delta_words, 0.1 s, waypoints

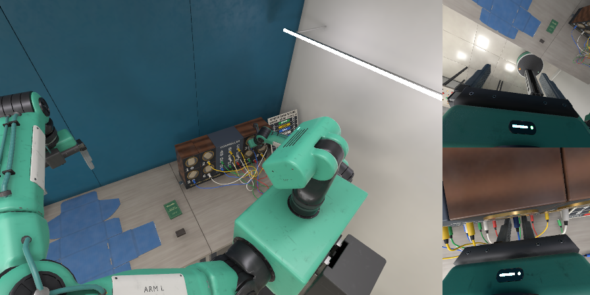R 207 1088 1110, -22 88 42, 89 0 46, 23. L -398 503 398, 0 100 0, 71 0 70, 110. Base. Camera 1283, 1 70 71, 100 -1 0

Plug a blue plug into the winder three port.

R right 0 cw 1 open 8 L right 0 tipaway 0 B500500500
